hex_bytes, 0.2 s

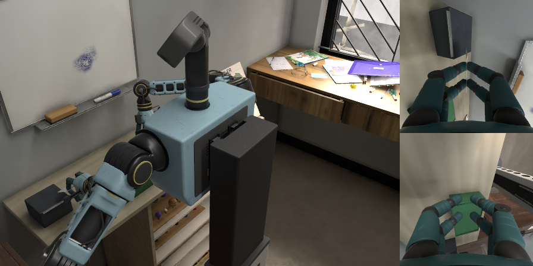R -213 878 1281, 9 95 -30, 76 -26 -60, 13, tips 19 -15 131, 19 14 131, -19 14 131, -19 -15 131. L -439 869 985, -65 51 56, -38 -86 33, 0, tips 19 6 130, 19 -4 130, -19 -4 130, -19 6 130. Base. Camera 1865, 0 55 84, 100 0 0

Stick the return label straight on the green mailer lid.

806803800800800800E118008008008008008008008008008008008005CE7C979D800800800FFF800800800800800800800800800800800800800800800
